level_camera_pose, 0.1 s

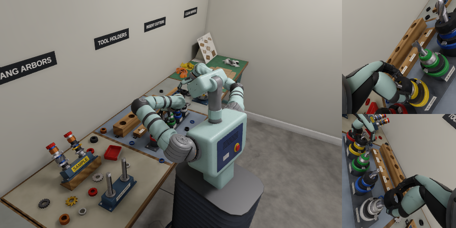R 141 792 1525, -1 100 1, -100 -1 -3, 42, tips 13 11 104, 20 66 105, 5 66 106. L 7 865 1264, -5 100 -4, 79 1 -61, 41, tips 12 -12 104, 20 -64 105, 6 -67 105. Base. Camera 1002, 3 55 84, 100 -6 0
R535698631499600501400499497042t500500500i500500500m500500500 L502716566495600496579501439041t500500500i500500500m500500500 B500500500

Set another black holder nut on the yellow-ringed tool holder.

R535701631499600501400499497027t502522496i499490498m500489497 L502716566495600496579501438026t502480496i499507499m500513497
